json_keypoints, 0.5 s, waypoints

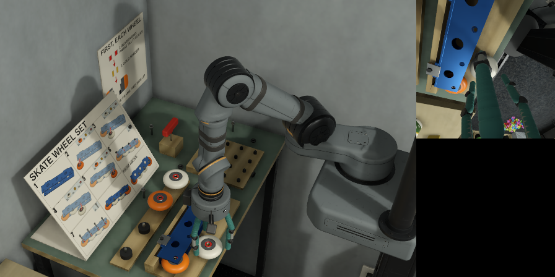R 388 225 54, 0 -1 -100, -35 -93 1, 87. Base. Camera -27 1135 1304, 32 -68 -66, -90 -43 1
{"arm": {"points": [388.5, 225.8, 174.3, 407.4, 274.7, 53.9, 369.6, 175.1, 54.6]}, "base": [0.0, 0.0, 0.000]}

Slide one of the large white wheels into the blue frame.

{"arm": {"points": [334.2, 224.7, 166.9, 352.4, 257.0, 46.7, 315.6, 190.7, 47.2]}}
